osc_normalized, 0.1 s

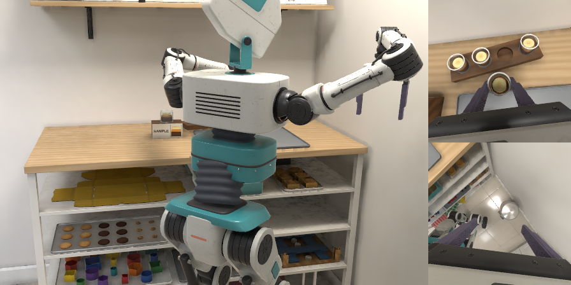R 340 -399 234, 0 0 -100, 0 -100 0, 128. L 612 396 76, 32 37 -87, 75 -66 0, 59. Base. Camera -1274 -777 560, 81 53 -27, 55 -84 1

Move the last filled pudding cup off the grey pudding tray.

[0.000, 0.000, 0.000, 0.000, 0.000, 0.000, -1.00, 0.096, 0.066, 0.002, 0.000, -0.001, -0.018, 0.21, 0.000, 0.000, 0.000]
